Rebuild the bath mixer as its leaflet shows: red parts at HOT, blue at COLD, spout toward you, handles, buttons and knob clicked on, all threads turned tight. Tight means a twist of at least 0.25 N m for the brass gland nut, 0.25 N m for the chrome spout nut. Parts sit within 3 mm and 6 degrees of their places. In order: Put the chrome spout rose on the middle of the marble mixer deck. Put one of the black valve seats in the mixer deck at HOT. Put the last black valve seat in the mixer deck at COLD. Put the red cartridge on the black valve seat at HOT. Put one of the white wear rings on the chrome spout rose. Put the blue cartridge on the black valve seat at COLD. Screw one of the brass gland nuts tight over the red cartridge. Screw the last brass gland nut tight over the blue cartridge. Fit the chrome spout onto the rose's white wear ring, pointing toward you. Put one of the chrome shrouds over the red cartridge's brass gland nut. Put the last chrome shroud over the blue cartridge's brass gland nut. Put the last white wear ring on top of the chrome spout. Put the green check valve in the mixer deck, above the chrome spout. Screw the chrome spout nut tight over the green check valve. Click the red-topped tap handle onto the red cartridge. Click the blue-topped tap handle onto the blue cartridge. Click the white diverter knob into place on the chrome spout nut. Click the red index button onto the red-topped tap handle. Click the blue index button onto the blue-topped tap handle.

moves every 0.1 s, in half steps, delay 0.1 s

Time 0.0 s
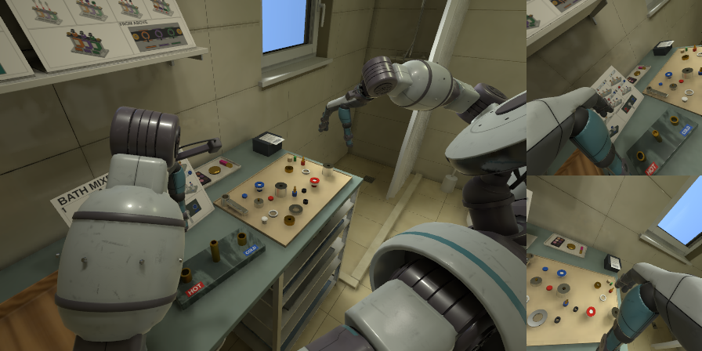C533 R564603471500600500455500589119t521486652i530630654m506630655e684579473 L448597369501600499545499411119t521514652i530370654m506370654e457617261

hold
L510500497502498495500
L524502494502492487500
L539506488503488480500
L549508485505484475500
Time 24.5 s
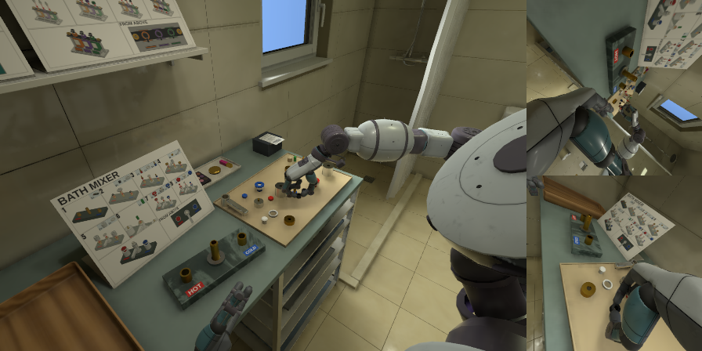C533 R524655445500600500400500495006t524537633i527572635m508554586e662608453 L485631335551447568502422437119t521514652i530370654m506370654e522705211

R414478419
R414478419
R414480419498498501500e396498517
R414480419e393494512
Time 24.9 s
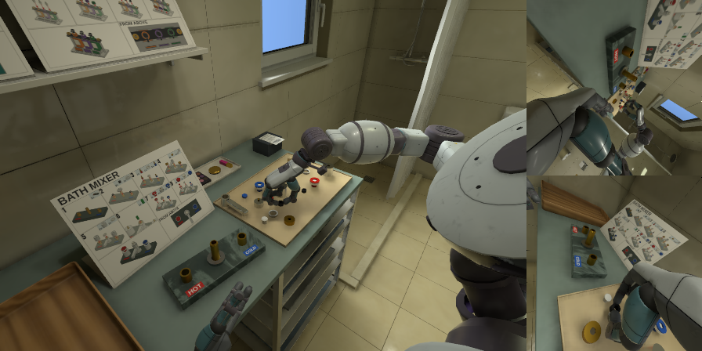C533 R506650429500600500400500494006t524537633i527572635m508554586e642608458 L485631335551447568502422437119t521514652i530370654m506370654e522705211

R414480419500498500500e388494508
R414478419e386494502
R415482421501498502500e387494497
R412478420e386490491
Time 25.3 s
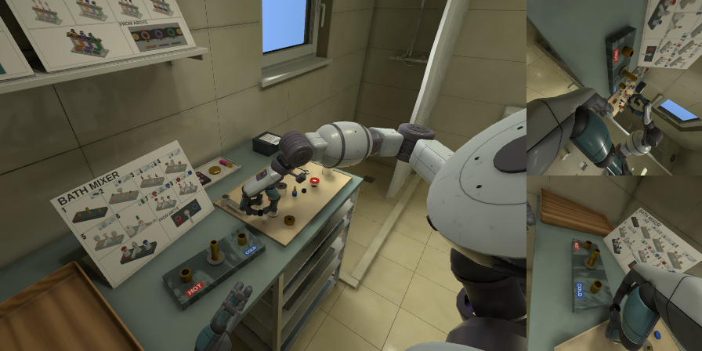C533 R490647415501600500400501493006t524537633i527572635m508554586e618606459 L485631335551447568502422437119t521514652i530370654m506370654e522705211

R414480419e385490485
R414478419e384488478
R415480421501498502500e388488474
R415480421e390488468
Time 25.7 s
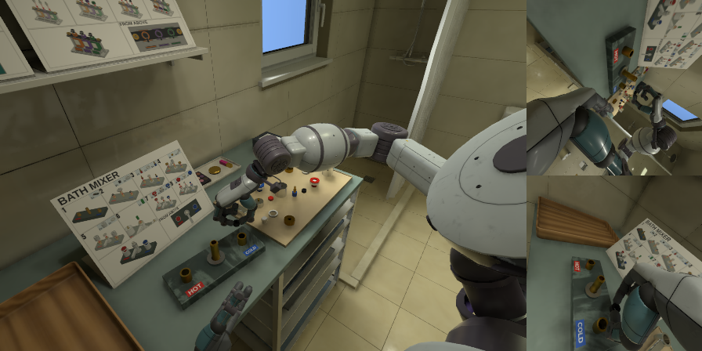C533 R472642399500600500400500492006t524537633i527572635m508554586e594604455 L485631335551447568502422437119t521514652i530370654m506370654e522705211

R414480419500498500500e392486463
R414478419e390484455
R417488422501498502500e400490454
R423504428e412498454
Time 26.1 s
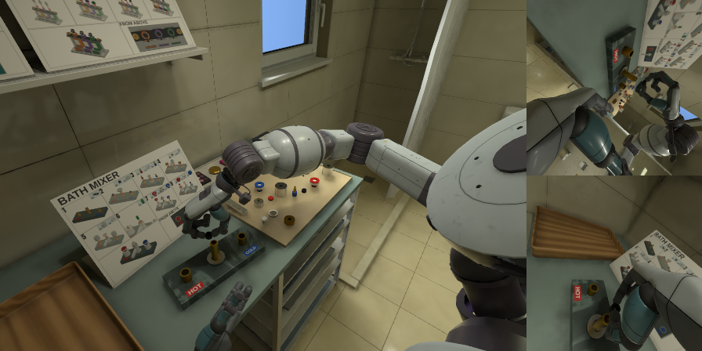C533 R454638382501600500400501491006t524537633i527572635m508554586e572601447 L485631335551447568502422437119t521514652i530370654m506370654e522705211

R439532442e434514463
R460558463e459530474
R479570482e482540487
R493566495e499538498
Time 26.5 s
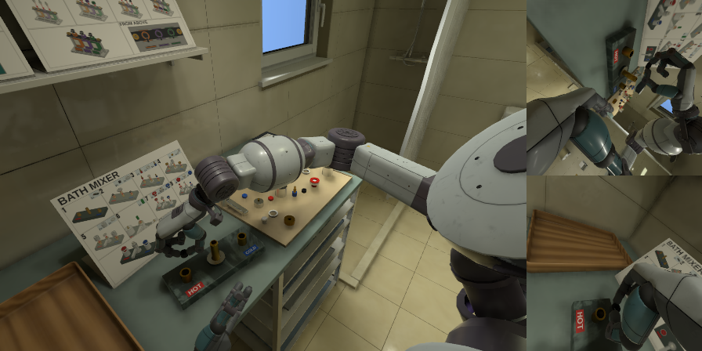C533 R443646372501600500400501491006t524537633i527572635m508554586e561605441 L485631335551447568502422437119t521514652i530370654m506370654e522705211

R499548498
R503534501
R500518500
hold
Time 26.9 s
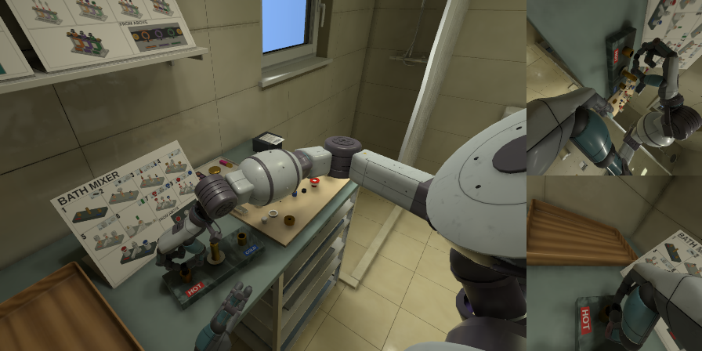C533 R442655372500600500400500491006t524537633i527572635m508554586e562610441 L485631335551447568502422437119t521514652i530370654m506370654e522705211

R500502500
hold
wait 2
R502502499
R501506497
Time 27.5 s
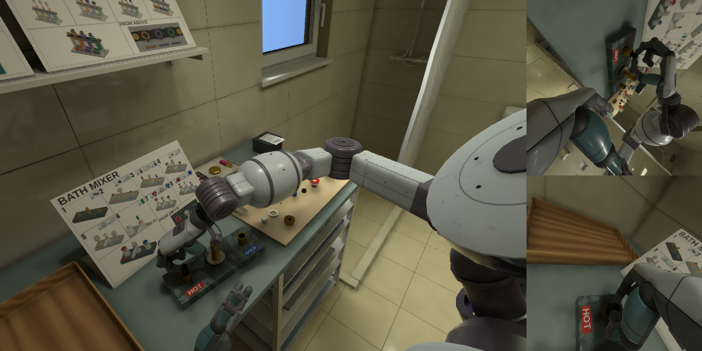C533 R442656372500600500400500491006t524537633i527572635m508554586e562610441 L485631335551447568502422437119t521514652i530370654m506370654e522705211

R501508497
R499506498
hold
hold
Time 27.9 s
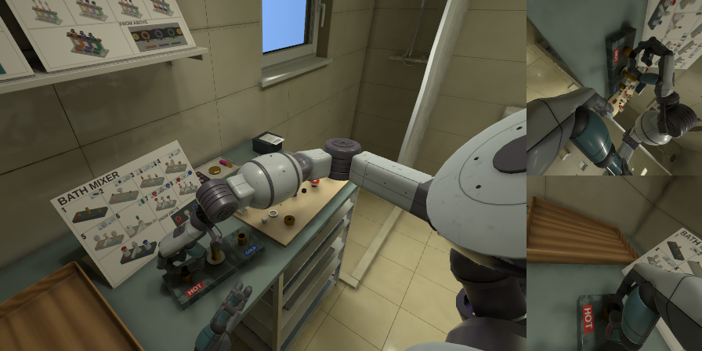C533 R442657371500600500400500491006t524537633i527572635m508554586e562611441 L485631335551447568502422437119t521514652i530370654m506370654e522705211

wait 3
R501502497
hold
R499506498
R498506501
R500506500
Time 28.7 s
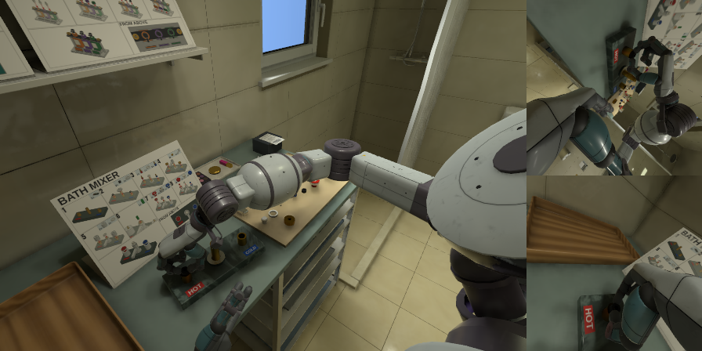C533 R442658371500600500400500491006t524537633i527572635m508554586e561611440 L485631335551447568502422437119t521514652i530370654m506370654e522705211

hold
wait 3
R501502502500498500500t500501500i500499500
R501502502500496500500t500501500i500499500
R501502502500496500500t500499500i500501500
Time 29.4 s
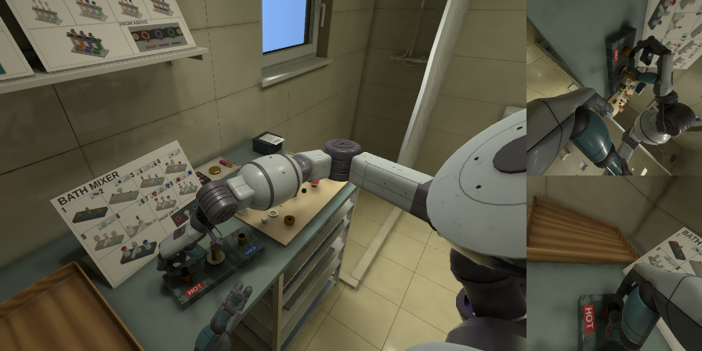C533 R442658371500600500401500489006t524537633i527572635m508554586e562612441 L485631335551447568502422437119t521514652i530370654m506370654e522705211

hold
Rt500498500i500502500
hold
Rt500494500i499506500
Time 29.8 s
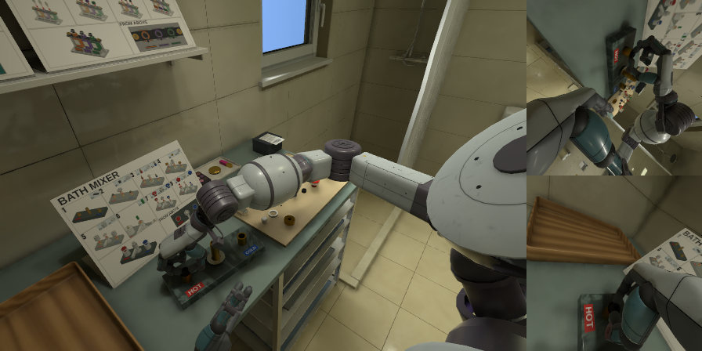C533 R442658371500600500401500488009t524535633i527574635m508554586e562612441 L485631335551447568502422437119t521514652i530370654m506370654e522705211

Rt500496500i498511500m500500503
Rt500498500i498511500m500500505
Rt500502500i499506500m500500506
Rt500503500i500499500
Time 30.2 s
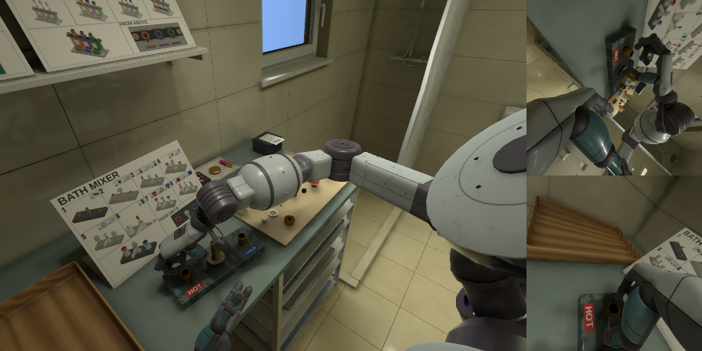C533 R442658371500600500401500488017t524532633i525585635m508554591e562612441 L485631335551447568502422437119t521514652i530370654m506370654e522705211

hold
Rt501500500i500499500m500500501
R499498498i500501500
R499496498
R500484500
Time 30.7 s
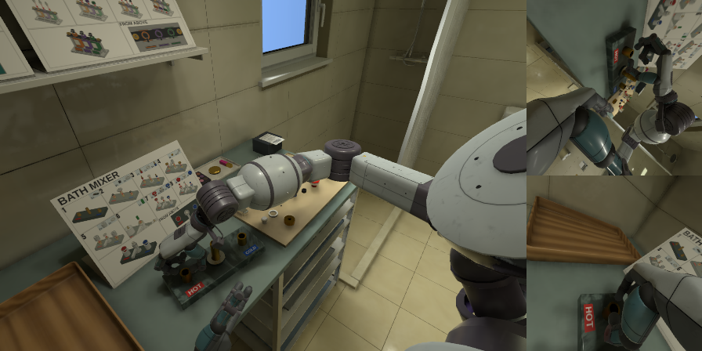C533 R442658371500600500401500488015t524533633i526583635m508554592e562612441 L485631335551447568502422437119t521514652i530370654m506370654e522705211

R501470502
R506442506e503464505
R514424513e509452509
R531424533500504500500e532456521
